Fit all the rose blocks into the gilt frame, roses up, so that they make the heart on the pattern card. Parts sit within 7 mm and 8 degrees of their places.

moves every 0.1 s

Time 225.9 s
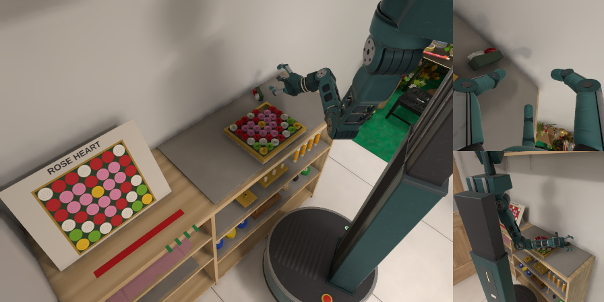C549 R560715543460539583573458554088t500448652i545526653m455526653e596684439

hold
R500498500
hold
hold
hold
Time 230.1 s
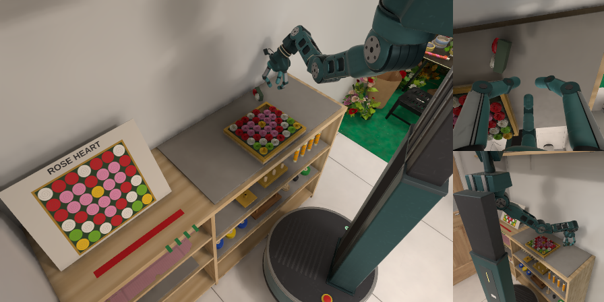C549 R555721542500600500600500509030t500475651i519511651m480511651e585657478

hold
R499500500501496500500t500493501i507504501m493504501
R497499499503490501500t500488500i511506500m489506500
R494498498506482501500t500484500i515509500m485508500
R493498497508474501500t500482500i516509500m484509500
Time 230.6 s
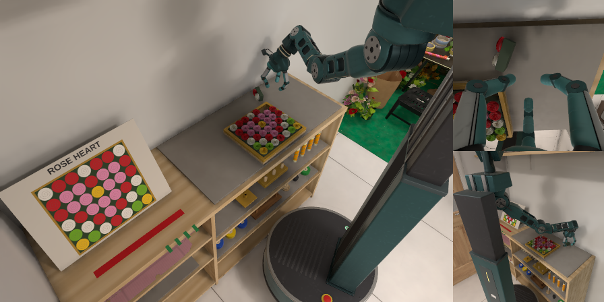C549 R554721542499600505597500523056t500463652i531518653m469518652e585658478

R491498497511467500500t500482500i517510500m484510500
R490497496513463500500t500486500i513507500m487507500
R491497496514462498500
R492497497514462496500
R492497497515462494500
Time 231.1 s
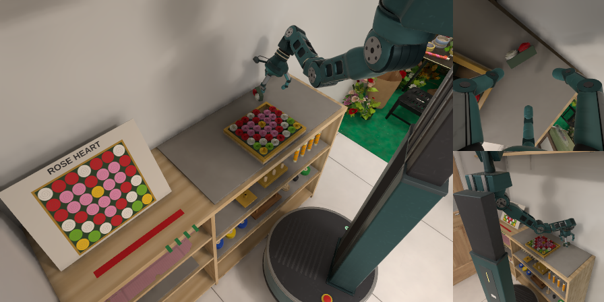C549 R549719540491596525564486576094t500444652i548528653m452528652e582660475

R493498497516463493500
R494498496517464492500
R496497497517464490500
R497497497517464488500
R497498497517466486500
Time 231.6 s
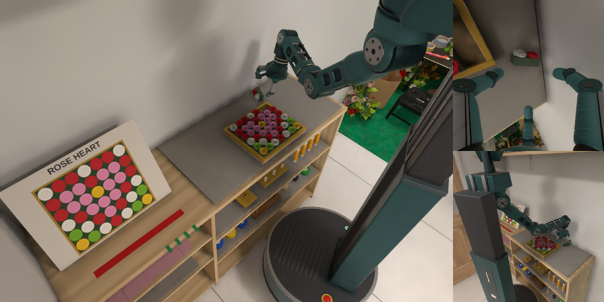C549 R547718540482588545501454589095t500444652i548528653m452528652e579666467

R497499497516466484500
R497499497514466482500
R498500498509466480500
R498501498506466478500
R497501499503466478500
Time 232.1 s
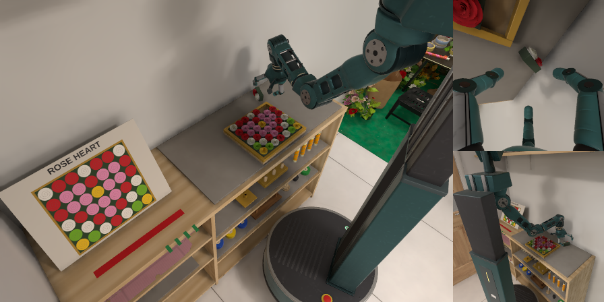C549 R546717538479584551436449558095t500444652i548528653m452528652e575670461

R496502498500465478500
R495501499499465478500
R495501499498465479500
R495501498498464480500
R495501499498463482500
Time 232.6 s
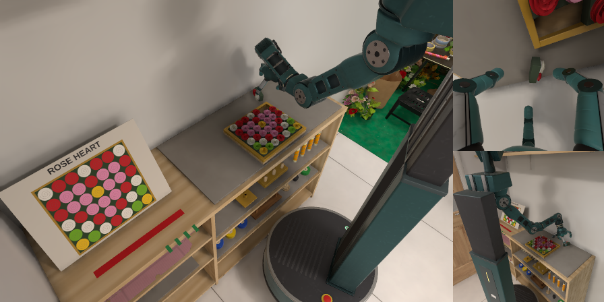C549 R543718537484591537402482503095t500444652i548528653m452528652e569668460

R494502499497463483500
R493501500496463484500
R491500501496462485500
R489500503496462486500
R487501506495461488500
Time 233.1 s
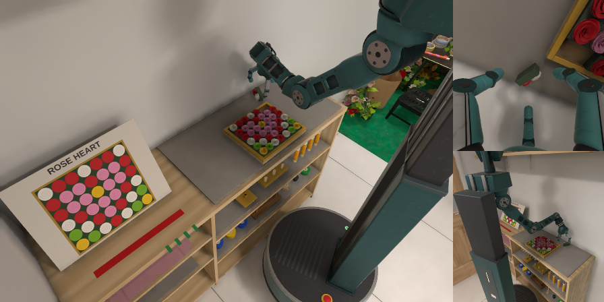C549 R539719537491597522421506439095t500444652i548528653m452528652e567668459

R485501508495462489500
R485500509495465491500
R485500508495470493500
R490500506497478496500
R494500504498487498500
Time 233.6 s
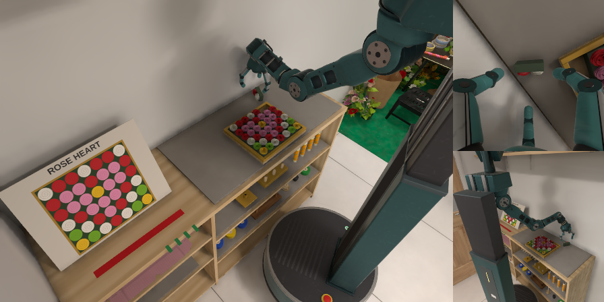C549 R532719541497600509469508405095t500444652i548528653m452528652e565663464

R498500502499494499500
hold
hold
hold
hold
R500504499500499500500
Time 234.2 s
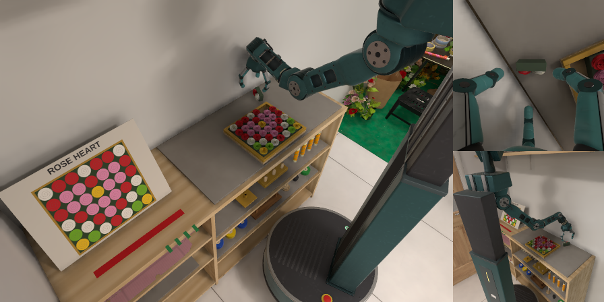C549 R532719542498600508474508404095t500444652i548528653m452528652e564663465

R500510499499499500500
R501518499499499500500
R501523500499499500500
R500526499
R500524500
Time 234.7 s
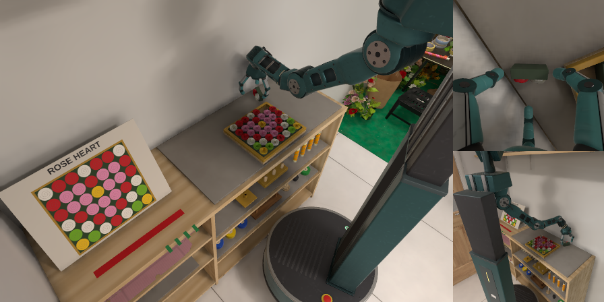C549 R532730541498600507476506403095t500444652i548528653m452528652e564662466

R500518499
R500511500
hold
hold
R500500500
hold
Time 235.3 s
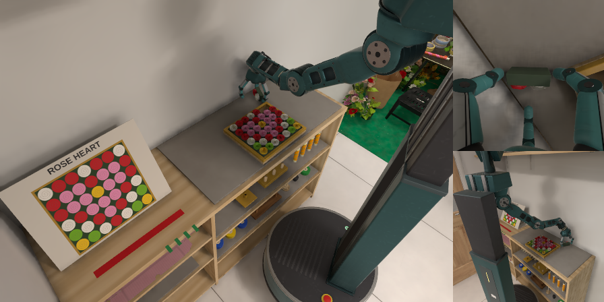C549 R532734541498600507476506403095t500444652i548528653m452528652e563660467

Rt500503500i498499500m502499500
Rt500509500i493496500m507496500
Rt500512500i490494500m510494500
Rt500501500i498499500m502499500
Rt500505499i493496499m507496499
Rt500499500i500500499m503498500
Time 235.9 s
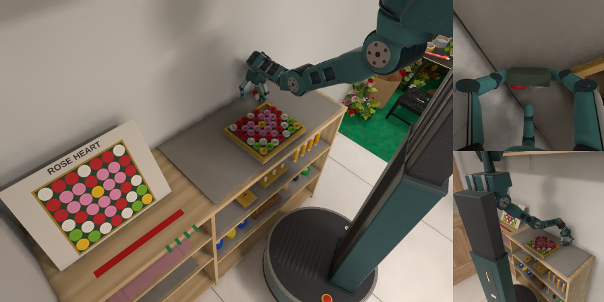C549 R532734541498600507476506403080t500451652i542524653m458524652e563660467

Rt500504500i495497500m505497500
Rt500507500i491495499m508496499
Rt500512498i485491497m512493497
hold
Rt500514497i484491496m510494497
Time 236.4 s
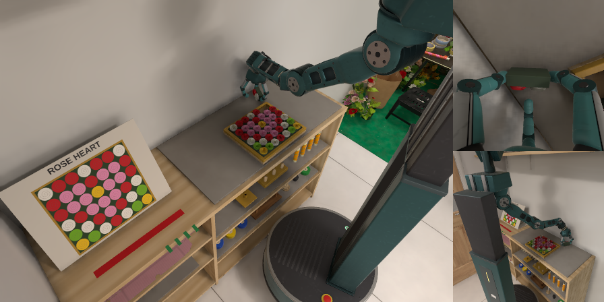C549 R532734541498600507475506403066t500454652i539523652m471517650e563660467

Rt500512498i486492497m503498500
R500499500t500510499i489494498m498501501
R500496500t500507499i491495499m494503502
R500491500t500506500i493496499m493504502
R500481500t500505500i494497500m494504502
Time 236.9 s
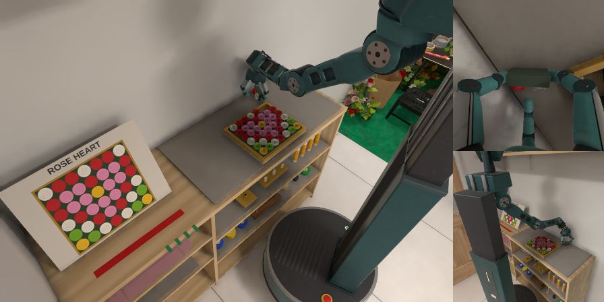C549 R532733541498600507475506403067t500454652i540523653m471517651e564661466

R500472500t500504499i495497499m495503501
R500470499t500505499
R500473499i494496499m499500500
R502480499500500501500t500508499i490494498m503498499
R506487497501501503500t500511498i485492497m508495498
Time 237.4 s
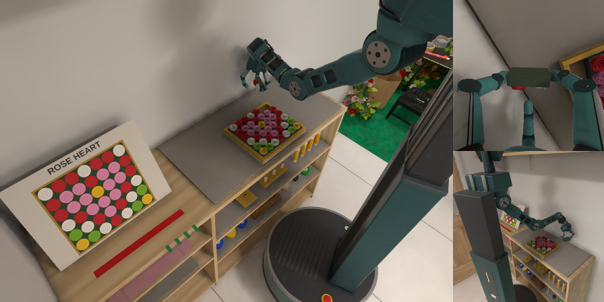C549 R532719541497600507475506403070t500454652i540523653m467519652e565663464

R513494492501502507500m508495498
R520497488502503511500i487493497m505497499
R530497482502505516500t500508499i490494498m499501500
R537496477502507521500t500506499i492496499m495503501
R541496474502508524500t500505499i493497499m494504501
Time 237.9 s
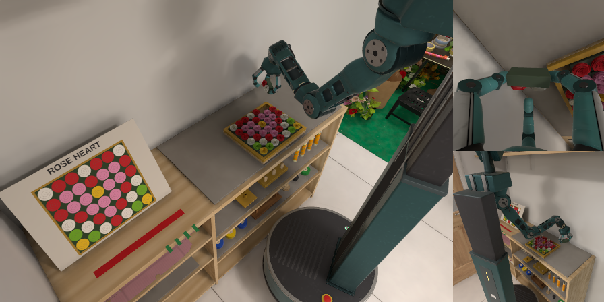C549 R544716534475596512467503406066t500455652i540523653m472516650e580676452

R541496474502508524500t500504500i494497500m494503502
R542498474501508525500i495498499
R542499474500508525500t500507499i491496498m501500500
R541500474499507525500t500508499i489494498m504498499
R541501474498507525500i489494498
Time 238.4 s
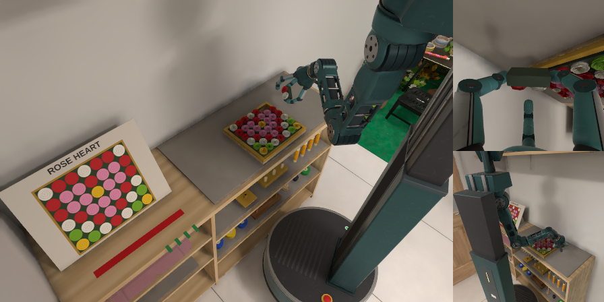C549 R564715520438576519456486411069t500455653i540523652m468518651e596684429

R541503474497507526500i490495499m502499500
R539503474496507526500t500506499i491496499m499501500
R535503477496506523500t500505499i493497499m497502500
R529503481496505519500t500504499i494498499m496502500
R520502488497503513500i495498500m496502501
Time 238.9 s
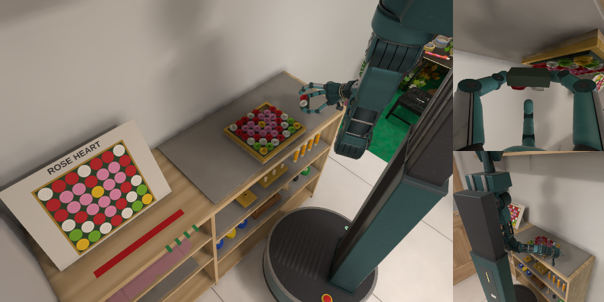C549 R582715509415547524456464418069t500454653i540523653m468518651e598685419

R512502493498501508500t500506499i492496499m500500501
R505501497499500504500t500510499i487494498m505497499
R502500499499500501500t500512498i484492496m509495497
Rt500511498i485493497m507496498
Rt500508499i488495498m501500500
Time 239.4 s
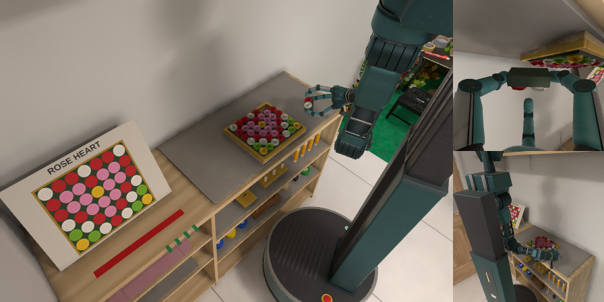C549 R586715506411539525459457420065t500455652i540523653m473516650e599685420

Rt500506499i491496499m496502502
Rt500505499i493497499m494504502
Rt500504499i494498499m494503501
Ri494499499m495503500
R500501500i494498499m497502500
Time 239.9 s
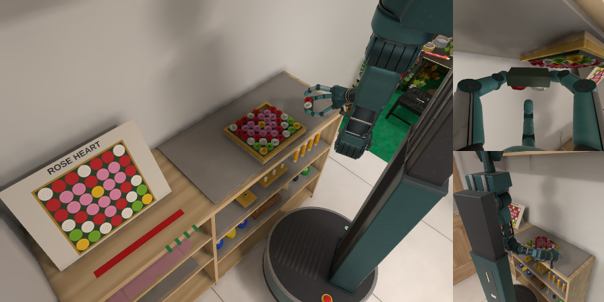C549 R586715506411539525459457420070t500454652i540523653m467519652e599685420

R500506500t500506499i490496498m502499499
R500512500t500510498i485493497m507496498
R499519500t500513498i482492496m511494498
R500523500i483492497m508495499
R500524499t500510499i486494498m502499500
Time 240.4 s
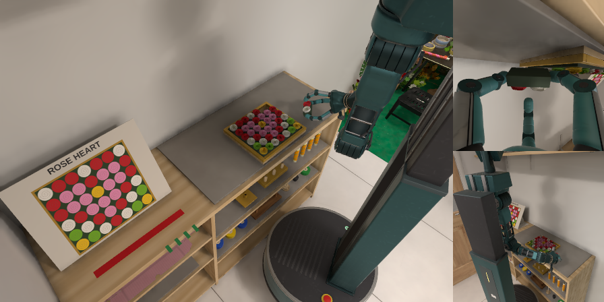C549 R586723506411539525459457420063t500455652i539523652m474515650e599685420

R500522500t500508499i489496498m496502501
R500518500t500506500i491497499m493504502
R500512500t500505499i492498499m493504501
R500506499t500504499i494499499m494503501
Rt500504499i495499499
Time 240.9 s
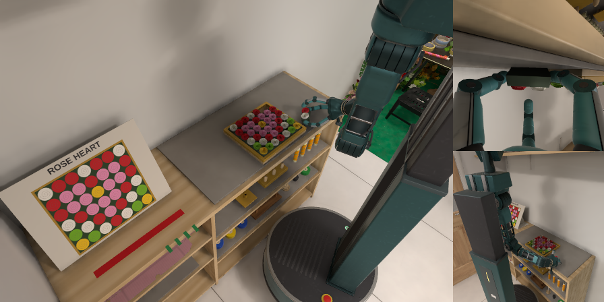C549 R586731506411539525459457419069t500454653i540523653m468519651e600685421

Ri493498499
Rt500508499i489495498m503498499
R500501500t500507499i490495498m504497499
Rt500502500i497499500m501499500
R500500500t500499500i501501500m498501501
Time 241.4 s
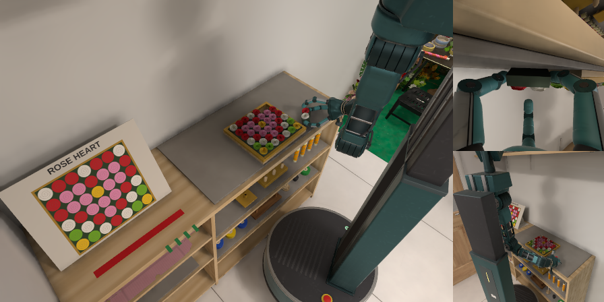C549 R586731506411539525459457420068t500454652i540523652m469518651e599685421

Rt500498500i502501500m496502501
Rt500498500i502501500m496503500
Rt500498500i502501500m496502500
Rt500495500i505503500m492504500
Rt500495500m490506501
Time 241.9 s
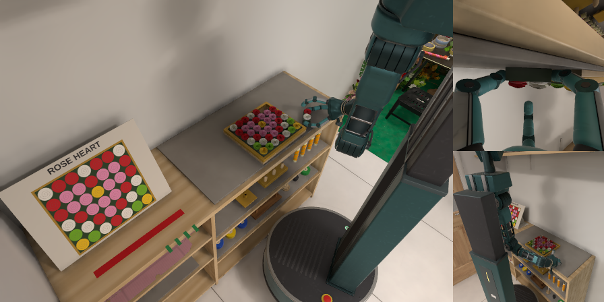C549 R586731506411539525459457420078t500451653i543525652m463521652e599685421

Rt500497500i503502500
hold
hold
hold
hold
R500497500
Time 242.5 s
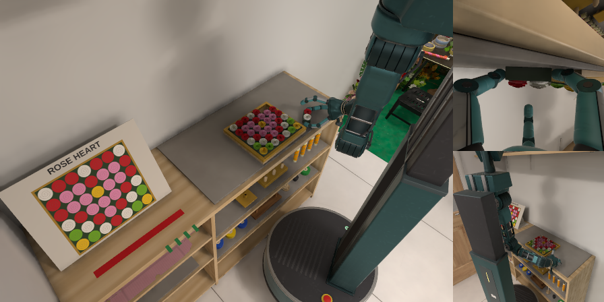C549 R586731506411539525459457420088t500447653i546527652m455526653e599685421

R500495500
hold
hold
hold
R500498500
R500491500e500491501
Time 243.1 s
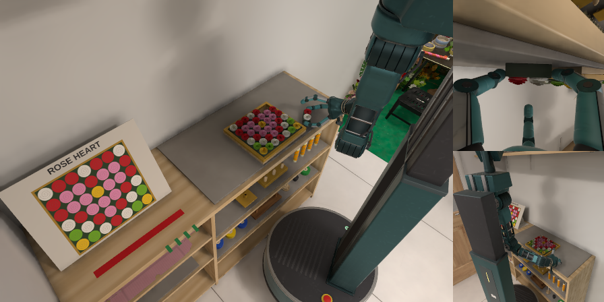C549 R586729506411539525459457420088t500447653i546527652m455526653e599685421

R500482500e500482501
R500476500e500477501
R500474500e500478500
R500475500e500478500
R500480500e500478501
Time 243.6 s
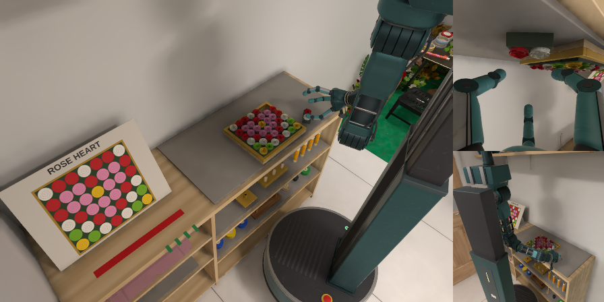C549 R586717506411539525459457420088t500447653i546527652m455526653e599675421

R500488500e501482502
hold
hold
hold
hold
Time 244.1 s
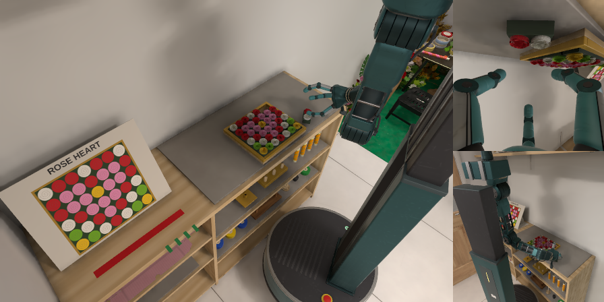C549 R586715506411539525459457420088t500447653i546527652m455526653e599670421

hold
R499500499497501498500
R499500499494502495500
R498500499489504490500
R497501498485506485500
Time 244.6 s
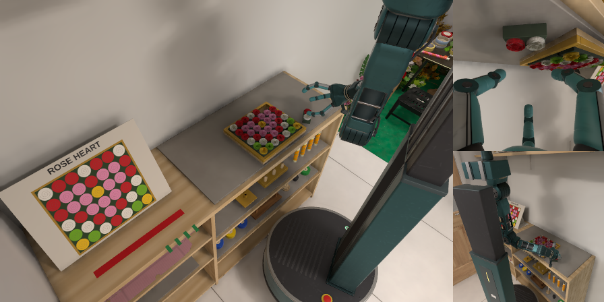C549 R586715506417551523451453427088t500447653i546527652m455526653e598670420

R496501497481509480500
R496502497478511476500
R497503498477515473500
R497504498478518471500
R496505498480520470500
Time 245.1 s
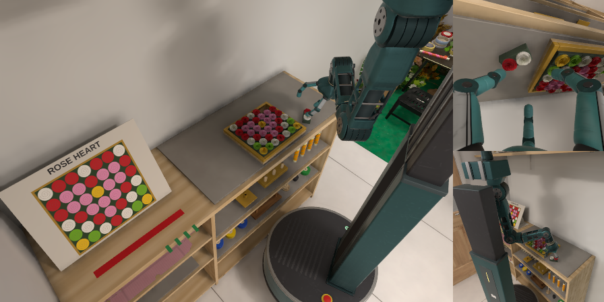C549 R585718504454588513416462462088t500447653i546527652m455526653e597670423

R495506498482520470500
R496507498486519472500
R496506498489517475500
R497504499493512482500
R498503499496507489500
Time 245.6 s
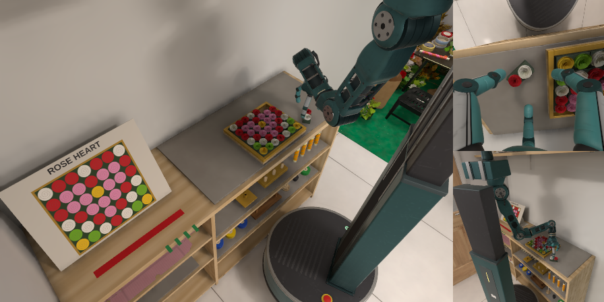C549 R584721502497600502400497494088t500447653i546527652m455526653e590667437

R500502499498503495500
hold
hold
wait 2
Rt500506500i495497500m505497500
Rt500511500i490494500m510494500
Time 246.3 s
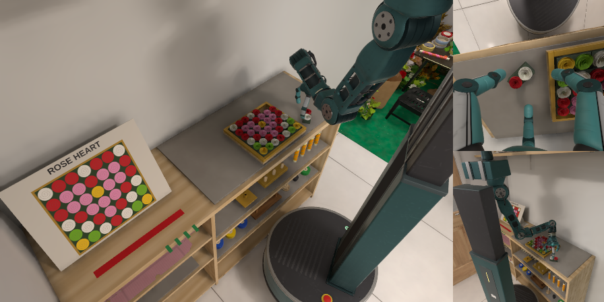C549 R584721502500600500400500495087t500448653i545526652m456526653e589667439

Rt500512500i490494500m510494500
Rt500512500i490494500m510494500
Rt500512500i490494500m511494500
Rt500512500i489494500m511494500
Rt500506500i489494500m509495500
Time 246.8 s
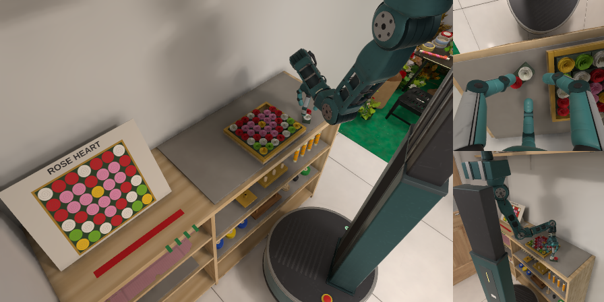C549 R584721502500600500400500495050t500468653i530517653m471517653e589667439

Rt500506500i495497500m505497500
Rt500501500m501499500
Rt500505498i496498498m505497498
Rt500502500i498499500m501499500
Rt500504499i495497498m505497498
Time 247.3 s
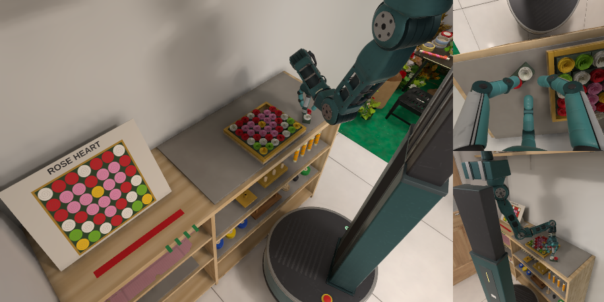C549 R584721502500600500400500495035t500474652i523513652m478513652e589667439

Rt500507498i492495497m508495497
Rt500499501i501500501m499501501
Rt500497501
R501502500
R504505499499501500500
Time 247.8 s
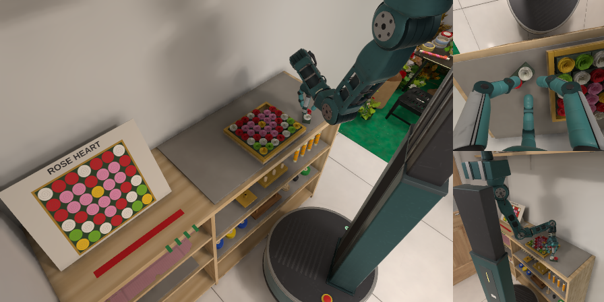C549 R584721502500600500400500495035t500474652i522513653m478513653e589667439

R506509499
R506513499
R504516499
R502518499
R501516500
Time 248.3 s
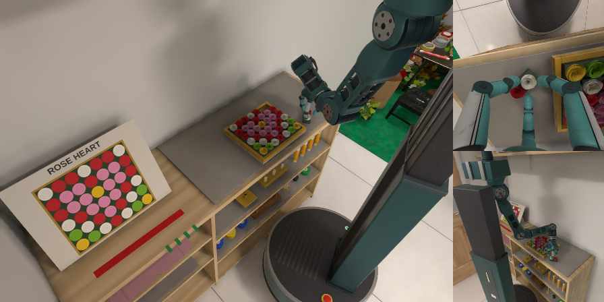C549 R587728502500600499400500496036t500474652i523513653m477513653e589667439

R500511500
R500505500
R500502500
hold
hold
Rt500505500i495497500m505497500
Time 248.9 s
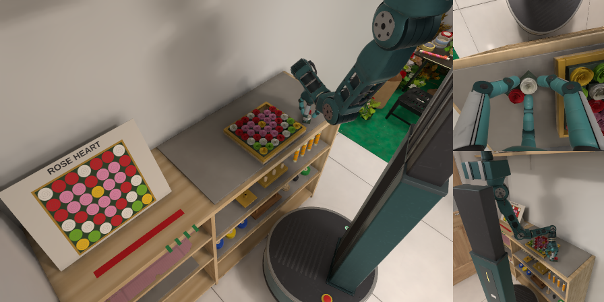C549 R587731502500600500400500496036t500474652i523513653m478513653e589667439

hold
Rt500505500i495497500
R500501499t500501500i499499500m505497500
Rt500503499i495497498m504498499
Rt500509496i487493493m511493494
Rt500516493i480488489m518490490
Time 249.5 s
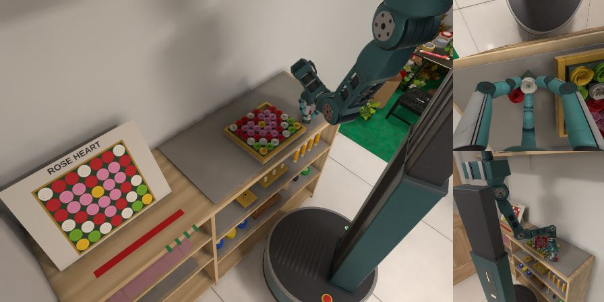C549 R587731502500600500400500496027t500478653i519511653m482511653e589667439

Rt500517492i478487487m520488488
Rt500514494i482489491m517490491
R500502500t500516493i480488489m518489490
R500500500
R500495499m519489489
R500486500t500516492
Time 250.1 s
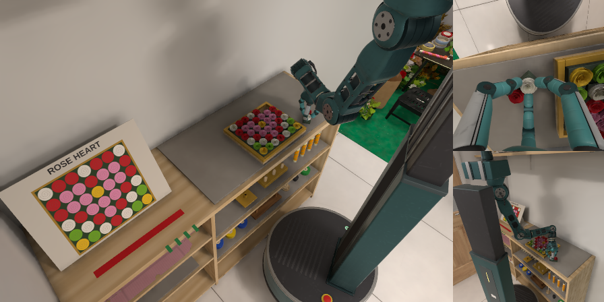C549 R587731502500600500400500496025t500478652i518510652m482510652e589667439

R500477501
R498473503501501500500
R496473506501502500500
R490478514501504500500
R484485523502506500500
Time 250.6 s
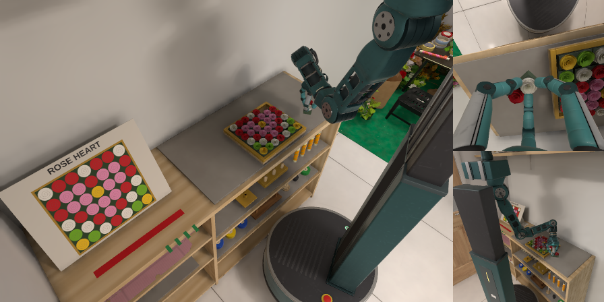C549 R585719504500600501400500499025t500479652i518511652m482510652e588666441

R478492531504509501500
R475496536504511502500
R473498538505513502500
R472498539505515503500
R472498539505517504500
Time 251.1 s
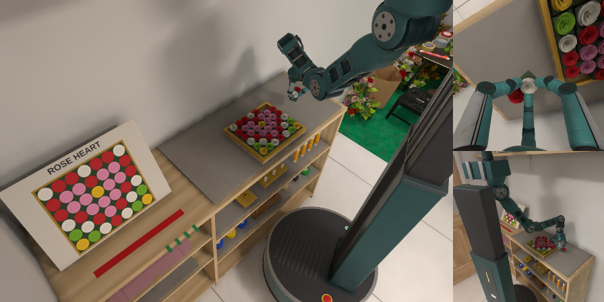C549 R572716523498600509402496520025t500479652i518511652m482510652e580656460

R473497538506519505500
R475497534506521506500
R478497529506524507500
R484497520505527507500
R491497510504529508500
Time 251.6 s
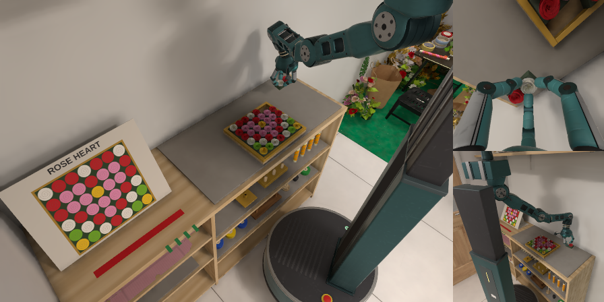C549 R559715540494598520419483556025t500479652i518511652m482510652e572638478

R495498503503529509500
R496498500502529509500
R495498499500529509500
R493499499499529510500
R493500498498529509500i480487488m519488489
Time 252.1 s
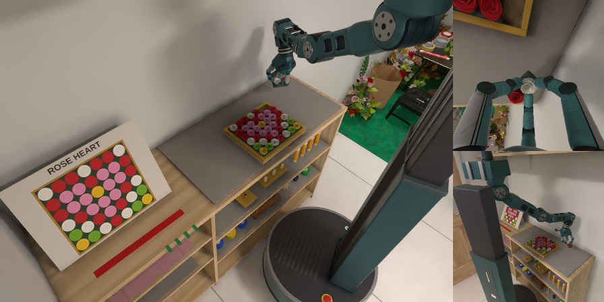C549 R556714540491596527462472588025t500479652i518511652m482510652e575638480

R493501497497529509500
R493500496496529509500i480487489m519488489
R493501496495529508500i480487489m519488489
R493501496494529507500i480487489m519488489
R493501496494529507500i480487489m519488489
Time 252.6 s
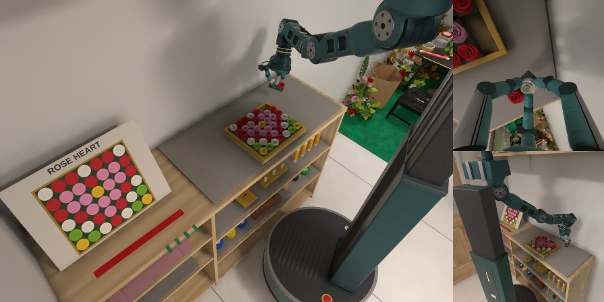C549 R552714539491597524517477596025t500479652i518510652m482510652e578639480

R494502495494529507500i480487489m519488489
R494502494494529506500i480487489m519488489
R494501493494530505500i480487489m519488489
R495502492494530505500i480487489m519488489
R495502492495530505500i480487488m519488489
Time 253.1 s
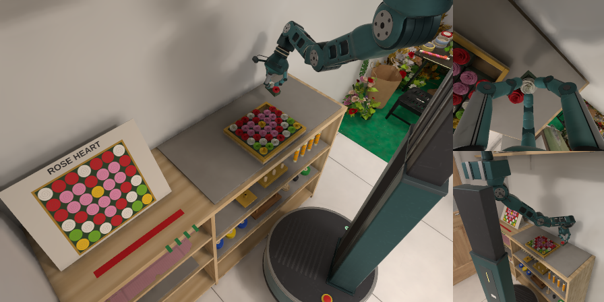C549 R549715535493598518566491575025t500479652i518510652m482510652e581644475

R495502491495529504500i480487488m519488489
R495502490494529503500i480487489m519488489
R495502489494530503500i480487489m519488489
R495502488495530503500i480487489m519488489
R496502487495530502500i480487488m519488489
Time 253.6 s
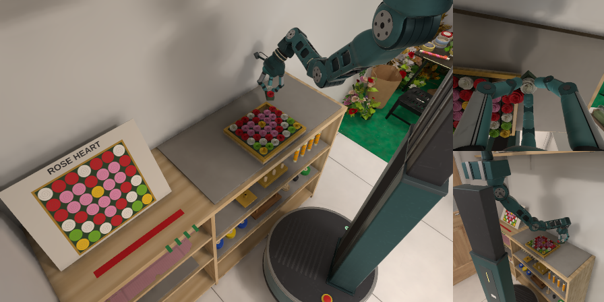C549 R547716530495599511595501530025t500479652i518510652m482510652e583654465

R496501486495530501500i481487488m519488489
R496502486496530501500i481487489m519488489
R496502485496530500500i481487489m519488489
R496502484496531500500i481487489m519488489
R497502485496529500500i481487489m519488489
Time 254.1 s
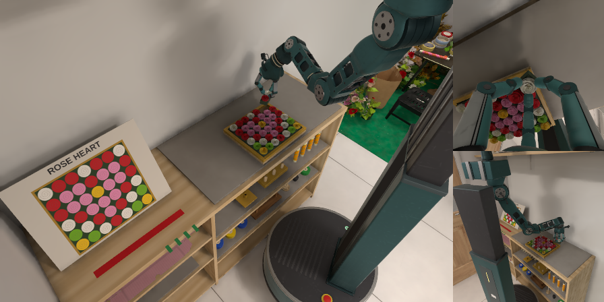C549 R545717522498600504597503476025t500479652i518510652m482510652e584661453

R497502486496525499500i481487489m519488489
R497501489497520499500i481487489m519488489
R498501492499513499500i481487489m519488489
R499501495500507499500i481487489m519488489
Ri481486489m519488489
